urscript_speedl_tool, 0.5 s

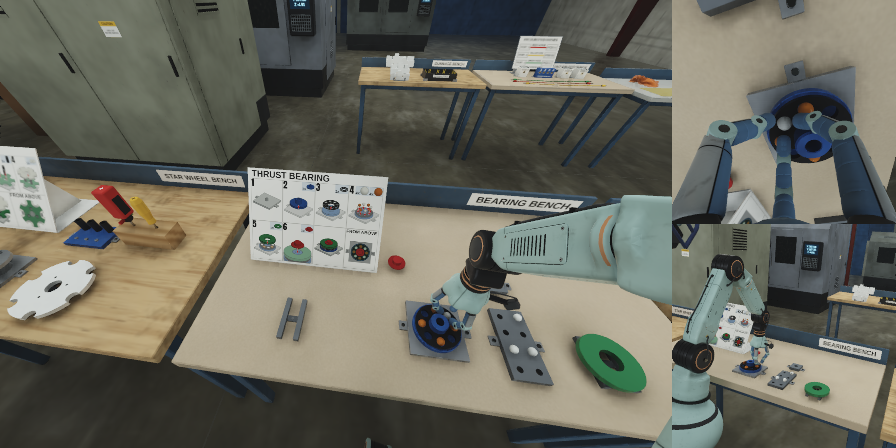R 294 582 261, -1 100 0, -79 -1 -61, 24, tips 0 -20 146, 17 10 146, -17 9 146. Base. Camera 632, 0 70 71, 100 0 0

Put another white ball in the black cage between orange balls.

speedl(in_tool([0.049, -0.023, -0.061, 0.00, 0.00, 0.10]), a=5)
rq_move(209)
set_thumb([0.000, -0.002, 0.000])
set_index([0.002, 0.000, 0.000])
set_middle([0.000, 0.000, 0.000])
set_base([0.000, 0.000, 0.000])
